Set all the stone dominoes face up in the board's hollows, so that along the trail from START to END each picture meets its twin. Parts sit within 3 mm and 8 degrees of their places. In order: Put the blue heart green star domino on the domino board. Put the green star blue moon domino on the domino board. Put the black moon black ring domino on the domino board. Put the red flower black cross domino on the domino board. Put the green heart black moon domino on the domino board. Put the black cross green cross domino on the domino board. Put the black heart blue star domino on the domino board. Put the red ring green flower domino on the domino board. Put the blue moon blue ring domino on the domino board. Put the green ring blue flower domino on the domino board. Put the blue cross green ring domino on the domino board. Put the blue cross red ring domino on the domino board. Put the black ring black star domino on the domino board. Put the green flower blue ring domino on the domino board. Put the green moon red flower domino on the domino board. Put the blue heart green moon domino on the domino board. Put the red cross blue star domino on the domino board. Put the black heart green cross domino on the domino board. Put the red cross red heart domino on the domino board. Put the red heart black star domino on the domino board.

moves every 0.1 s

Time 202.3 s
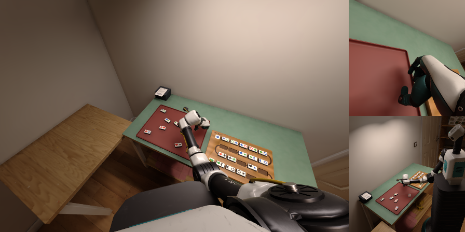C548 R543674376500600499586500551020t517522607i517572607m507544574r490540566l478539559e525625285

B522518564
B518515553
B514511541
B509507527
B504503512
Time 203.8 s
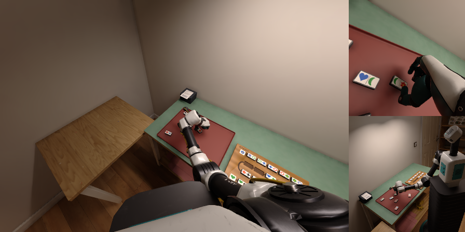C548 R543674376500600500586500551020t517522607i517572607m507544574r490540566l478539559e528625283

R496515499501499500500t500501500
R496519499t500503499i500497499m500500499r500500499
R498517498t500505500i500496501m499500500r500500501
R499511499i500496501
R500506499i501496500r500500501
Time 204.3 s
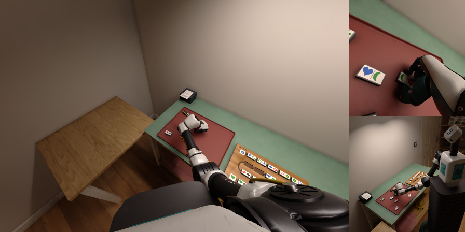C548 R542683376500600500585500552014t517527607i517568608m506544574r490540566l478539559e527625283

R500502499t501500500i501495500
Rt500498499i500499499
R499499499t500501499i500498499m501500499r500500499l501500499
Rt500504498i500496498m501500497r500500497l501500497
Rt500505498i500495498
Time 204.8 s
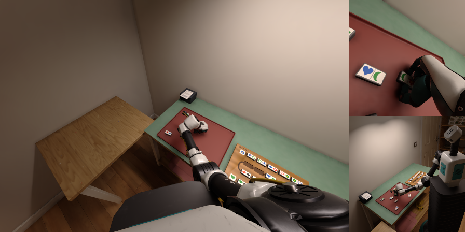C548 R542684376500600500585500552013t517527606i517566607m506544573r490540565l479539558e527625283

Rt500506498i501494498m500500497r500500497l501500497
Ri501493498m500500497r500500497
R499495499m500500497r500500497l500500498
R500488499m500500497r500500497l500500498
R502482498500497500500
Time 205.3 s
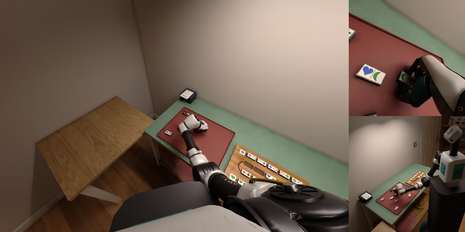C548 R542682376500600500585500552013t517527606i517566608m507544568r490540560l479539554e527625283

R505478494500492500500m500500497r500501497l500501498
R510476488500483500500
R517474482500474500500m500500497l500501498
R522478477500466500500m500501498r500501498
R523486475500463500500
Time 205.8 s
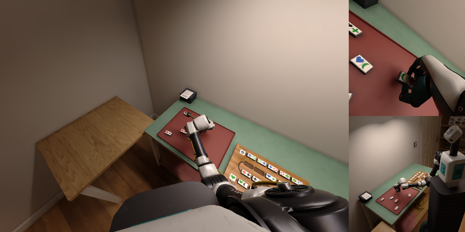C548 R548672371500600500567500574013t517527606i517566608m507544564r490541558l479541552e538631270

R524492475500461500500
R525495475500460500500m500501499r499502499l500501499
R524496475500460500500
R523496475500461500500
R523496475500462501500
